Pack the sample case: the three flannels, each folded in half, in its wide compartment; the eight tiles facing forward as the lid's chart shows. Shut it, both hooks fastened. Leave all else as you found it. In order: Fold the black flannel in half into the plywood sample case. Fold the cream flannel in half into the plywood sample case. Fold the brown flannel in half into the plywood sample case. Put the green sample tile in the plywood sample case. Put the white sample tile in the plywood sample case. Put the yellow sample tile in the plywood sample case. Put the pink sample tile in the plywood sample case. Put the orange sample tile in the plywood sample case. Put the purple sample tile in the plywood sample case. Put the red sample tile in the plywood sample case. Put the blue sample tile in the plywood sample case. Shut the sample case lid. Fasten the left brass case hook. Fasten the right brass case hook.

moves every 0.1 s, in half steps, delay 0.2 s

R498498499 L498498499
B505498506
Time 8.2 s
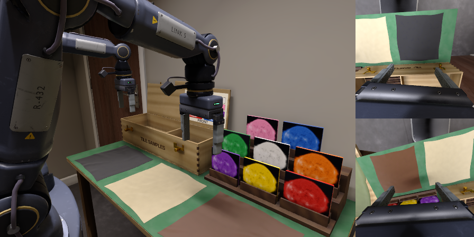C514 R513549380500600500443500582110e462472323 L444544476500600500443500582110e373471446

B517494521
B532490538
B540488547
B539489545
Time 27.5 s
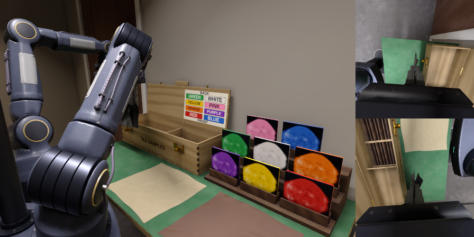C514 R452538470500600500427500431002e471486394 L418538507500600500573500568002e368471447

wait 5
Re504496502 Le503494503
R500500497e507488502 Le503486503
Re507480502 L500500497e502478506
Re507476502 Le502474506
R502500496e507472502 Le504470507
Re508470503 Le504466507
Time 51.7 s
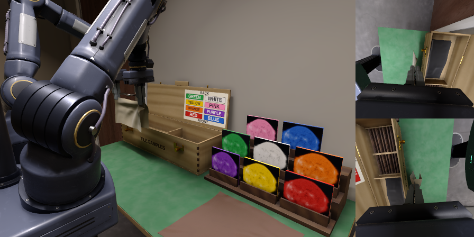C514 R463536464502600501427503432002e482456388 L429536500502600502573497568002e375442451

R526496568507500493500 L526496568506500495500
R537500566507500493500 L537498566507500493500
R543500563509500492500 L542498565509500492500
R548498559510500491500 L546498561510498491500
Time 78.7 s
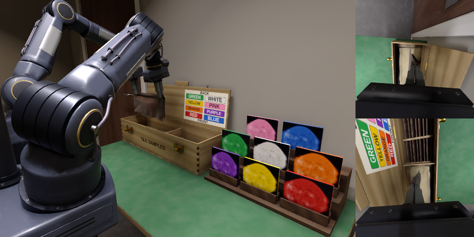C514 R481536497514598513428520433002e477478410 L447536534515598514572480567002e392452466

R531524526506500492500 L530524527506500492500
R527528521506500492500 L526528520505500493500
R523534517506500495500 L522534518506500495500
R519542512504500496500 L519542515506498498500
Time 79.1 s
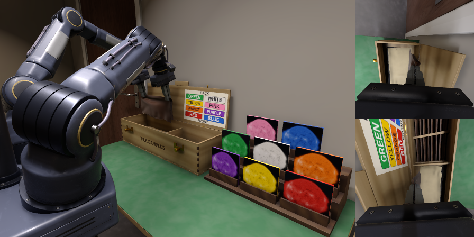C514 R488541504520596518430526434002e475485415 L454541541520596517571474566002e397457471

R515544511504500496500 L513544512504498496500
R510538505 L508538506
R506530500 L504528502
R503514497
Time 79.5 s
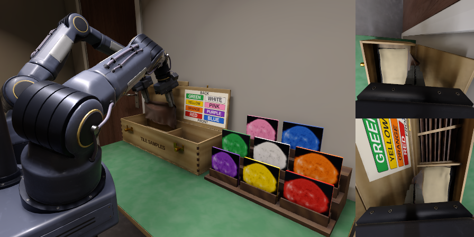C514 R492549508522595520430530435002e475490417 L458550544522595520569470565002e400462474

L500504497
hold
R499498496
hold
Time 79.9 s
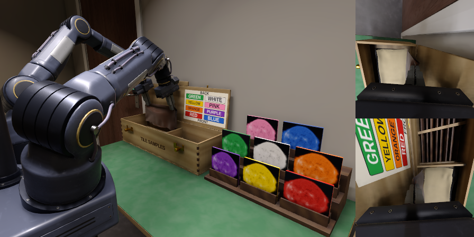C514 R493552508523595521430531435002e476492417 L458553544522595520569470565002e401463476

hold
R500498494 L499496496
R500498492 L500496494
hold
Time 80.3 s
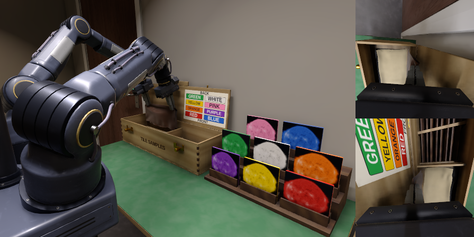C514 R492552508523595521430531435002e476492417 L458553544522595520569470565002e401464476

R502498493
hold
hold
hold
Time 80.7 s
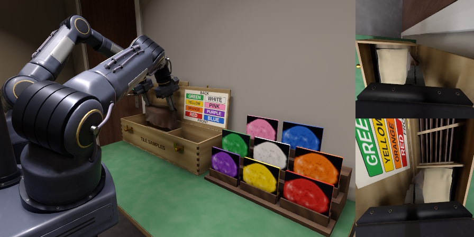C514 R493552507523595521430531435002e476491417 L458552544522595520569470565002e401463475

R499506496 L499506496
R496516493499500501500 L498514494500500503500
R494526490497500503500 L492524491498500504500
R491528487496500504500 L491528490497500505500
R488528484495500507500 L485530486494500505500
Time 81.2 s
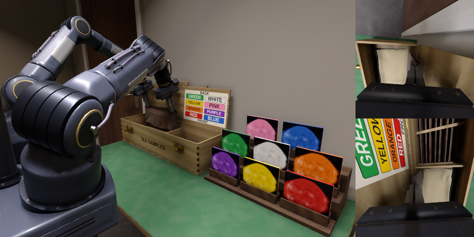C514 R492555507522596520430530435002e477491417 L458555543521596520570471565002e401464476

R484528482495500507500 L483530481494500505500
R481528479495500507500 L480526478495500507500
R479526476493500507500 L477524477495500507500
R480524475493500507500 L480524478494500508500
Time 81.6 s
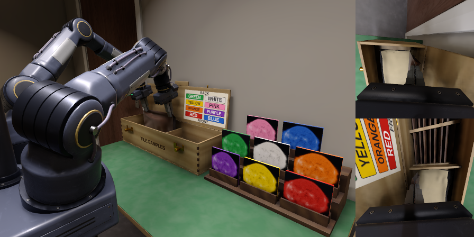C514 R489561505518597517429525434002e478493417 L455561541518597516571476566002e402465477

R479526476493500507500e510512499 L479526479493500507500
R480526478494500505500 L481526479493500507500
R480526478494500508500 L479526479495500507500
R480526478494500508500 L479526479495500507500
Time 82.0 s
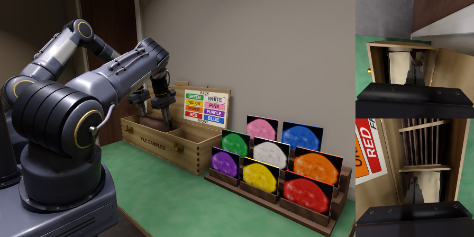C514 R485567500513598512428518433002e480493416 L451567537513598512572482567002e402466477

R481526479494500508500 L481524479494500508500
R480526478493500507500 L481526479494500508500
R481526479494500505500 L481526479494500508500
R480526478494500505500 L479526479494500505500
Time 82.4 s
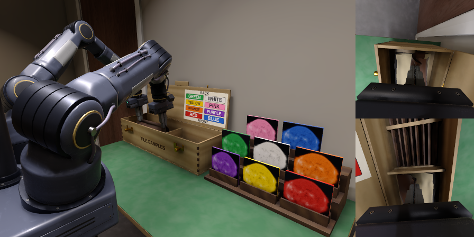C514 R481572497508599508428511432002e481495416 L447572533508599507573489568002e403467478

R480526478493500507500 L480524480494500505500
R480526478494500508500 L480526480495500507500
R481526479495500507500 L480526480494500508500
R487520482496500504500 L484520482495500507500
